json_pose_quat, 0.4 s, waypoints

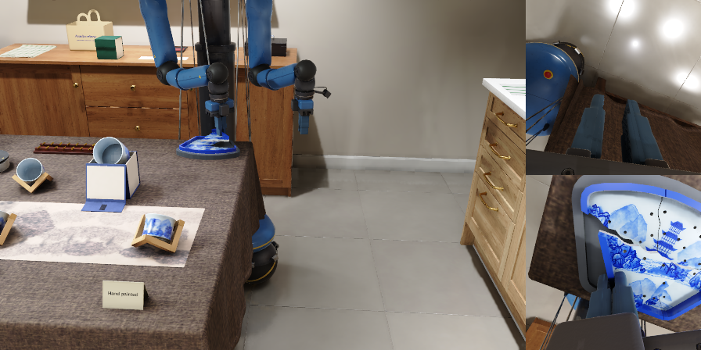R 351 93 846, -2 2 -100, 59 -81 -3, 5. L 331 399 858, 0 0 -100, 98 21 0, 22. Base. Camera 2149 398 1515, -90 -7 -42, -8 100 0
{"right": {"position": [0.351, 0.093, 0.846], "rotation": [0.013, -0.951, -0.310, 0.004], "gripper": 0.005}, "left": {"position": [0.331, 0.399, 0.858], "rotation": [0.001, 0.628, 0.779, 0.000], "gripper": 0.022}, "base": [0.000, 0.000, 0.000]}

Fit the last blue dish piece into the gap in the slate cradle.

{"right": {"position": [0.349, 0.129, 0.838], "rotation": [0.019, -0.977, -0.213, 0.003], "gripper": 0.000}, "left": {"position": [0.331, 0.398, 0.858], "rotation": [0.002, 0.628, 0.779, 0.001]}, "base": [0.000, 0.000, 0.001]}
